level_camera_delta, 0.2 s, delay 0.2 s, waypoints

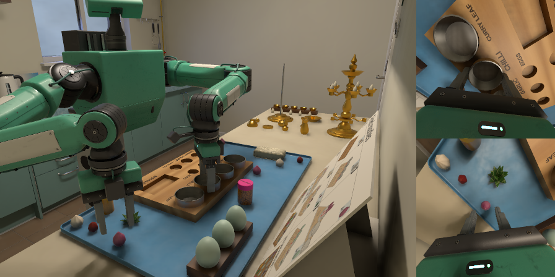R -192 342 483, 0 100 0, 87 0 49, 44. L -7 358 700, 1 100 0, -24 0 97, 75. Camera 401, 0 32 95, 100 1 0

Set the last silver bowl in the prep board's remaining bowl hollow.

R500500501 L499500500499500500510
